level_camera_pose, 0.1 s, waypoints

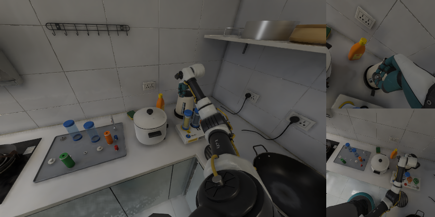R 143 388 719, 0 100 0, -26 0 97, 13, tips 14 33 124, 24 63 126, 7 59 124, -10 43 56, -22 42 51. Base. Head -45 34. Camera 1465, 1 58 81, 100 -2 0
R536597430500600500474500597013t500500500i500500500m500500500r500500500l500500500 B500500500 E500500

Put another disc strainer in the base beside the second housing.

R536597430500600500474500597000t502518494i498489497m500493497l501499501 B472475385 E504501
